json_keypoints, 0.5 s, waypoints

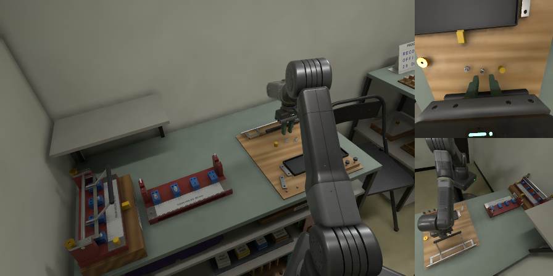R 379 -574 76, 0 1 -100, 59 81 1, 23. Base. Camera 107 386 851, 47 -62 -63, -84 -54 -10
{"arm": {"points": [379.4, -574.7, 196.4, 366.4, -591.1, 76.3, 391.9, -556.4, 76.5]}, "base": [0.0, 0.0, 0.000]}

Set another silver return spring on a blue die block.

{"arm": {"points": [376.9, -577.8, 143.7, 363.9, -594.9, 23.7, 389.3, -560.3, 23.7]}, "base": [0.0, 0.2, 0.000]}
